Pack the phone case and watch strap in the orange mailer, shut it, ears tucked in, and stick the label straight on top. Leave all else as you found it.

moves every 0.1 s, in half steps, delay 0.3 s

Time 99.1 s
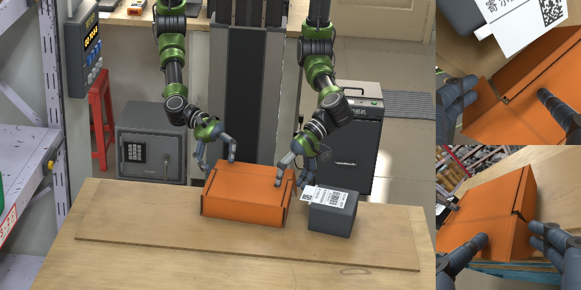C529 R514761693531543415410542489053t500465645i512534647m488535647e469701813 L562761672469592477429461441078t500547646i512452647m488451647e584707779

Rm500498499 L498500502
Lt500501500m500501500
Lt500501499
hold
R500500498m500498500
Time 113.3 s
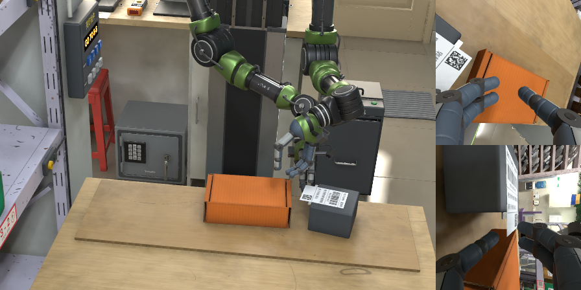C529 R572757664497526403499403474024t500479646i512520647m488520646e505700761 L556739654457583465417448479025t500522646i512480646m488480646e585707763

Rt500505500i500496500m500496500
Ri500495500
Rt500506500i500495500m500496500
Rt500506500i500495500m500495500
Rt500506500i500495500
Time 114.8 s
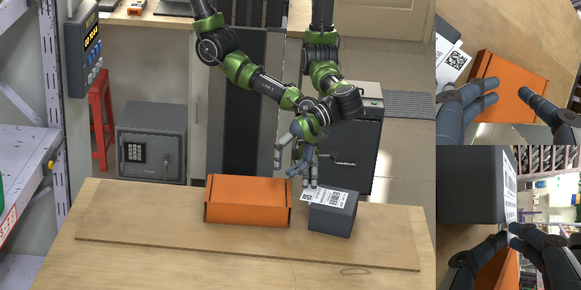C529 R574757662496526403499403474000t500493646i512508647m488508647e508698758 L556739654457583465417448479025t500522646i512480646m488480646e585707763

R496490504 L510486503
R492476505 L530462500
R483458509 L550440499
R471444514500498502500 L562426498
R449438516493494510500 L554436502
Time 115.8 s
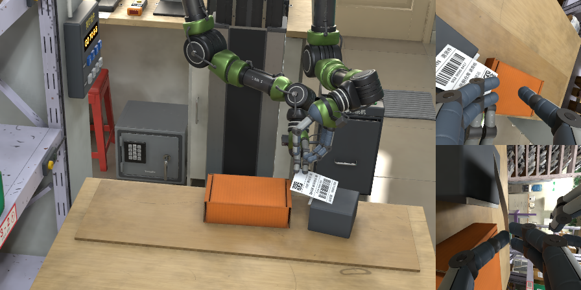C529 R565746664500522402507403478000t500495645i512508647m488508647e499702764 L567727654457583465417448479025t500522646i512480646m488480646e587706760

R359468514464464554500
R371472513466466550500
R401478513473474540500
R439486510
hold
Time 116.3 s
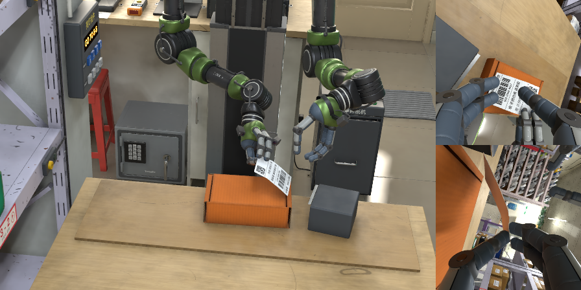C529 R538738666519504402543410505000t500495645i512508647m488508647e476707780 L567726654457583465417448479025t500522646i512480646m488480646e587706760

L500500502
hold
hold
hold
hold
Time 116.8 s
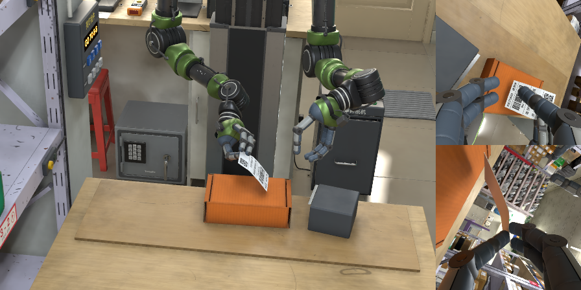C529 R528736667528498404554418518000t500495645i512508647m488508647e468707789 L567726653457583465417448479025t500522646i512480646m488480646e587706759

R500500502
R502500502
hold
hold
hold
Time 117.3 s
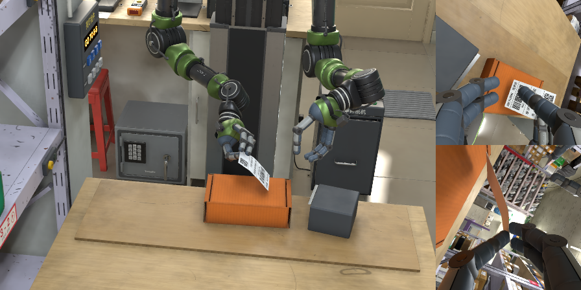C529 R528736667528498404554418518000t500495645i512508647m488508647e468707789 L567726654457583465417448479025t500522646i512480646m488480646e587706760

hold
R500518502 L480516505
R500536502500500502500 L461536507
R498546502501500512500t500505498i500494497m500495498 L447552508500498500500
R496544504502498526500 L441556508
R494538504503500540500 L439556508
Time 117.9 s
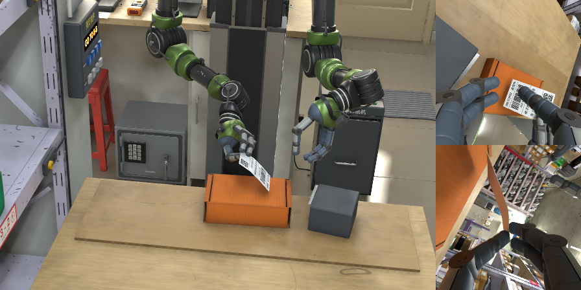C529 R529737667528498404554418517000t500495645i512508647m488508647e468707789 L566728654457583465417448479025t500522646i512480646m488480646e587706760

R492536503503500550500 L443554510500498500500
R492532501502500554500 L459538509
R492530501502500552500 L478520506
R494520502501500538500
R496510504500500522500 L496502502
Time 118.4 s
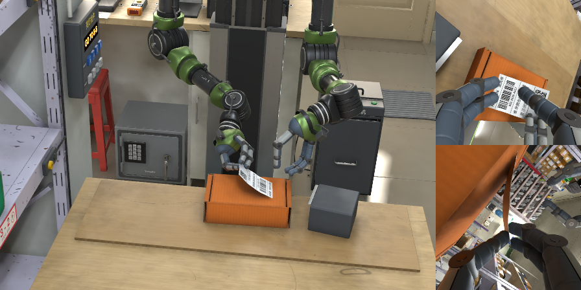C529 R528746667528505404571432517000t500494646i512507647m488508647e470707787 L555739655457583465417448478025t500522646i512480646m488480646e585707764

R498504502
R500500502
L500498502
hold
hold
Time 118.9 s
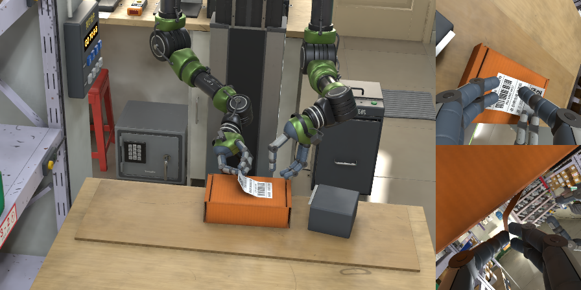C529 R527750667526512404584448516000t500494646i512507647m488508647e472707784 L553741655457583464417448478025t500522646i512480646m488480646e585707765

hold
L502498502
hold
hold
hold
L480514505
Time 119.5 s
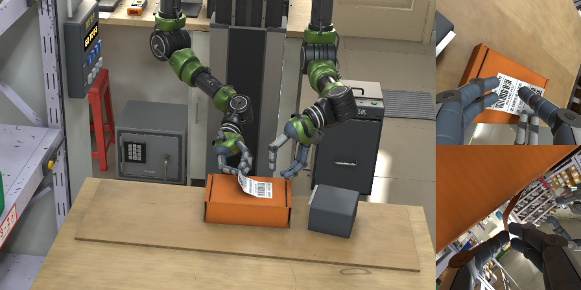C529 R527750667526512404584448516000t500494646i512507647m488508647e472707784 L553741655457583464417448478025t500522646i512480646m488480646e585707765

L458530505
L443544508
L443546508
L459544507
L478542504
L492540503
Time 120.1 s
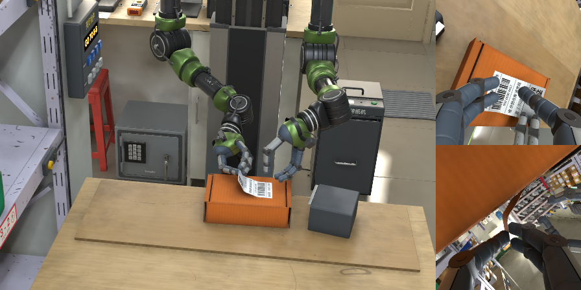C529 R527750667526512404584448516000t500494646i512507647m488508647e472707784 L548744655457583464417448478025t500522646i512480646m488480646e585707766

Rt500504499i500496499m500496498 L498540502
Rt500501500i500499500m500499500 L500528502
Rt500499500i500501500m500501500
Rt500498500i500502500m500502500 Lm500494503
Rt500497500i500504500m500504500 Lm500491504
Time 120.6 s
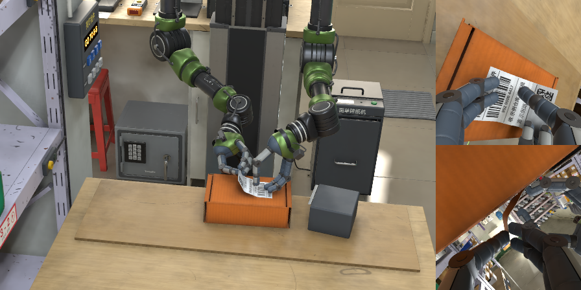C529 R527750667526512404584448516000t500494646i512508647m488508647e472707784 L543753656457583464417448478024t500522646i512480646m488482646e584707766

Rt500495500i500505500m500505500 Lm500490505
Rt500491500 Li500498501m500488505
Rt500491500 Lm500487505
Rt500493499 Li500499500m500485505
Rt500496499 Lm500484505
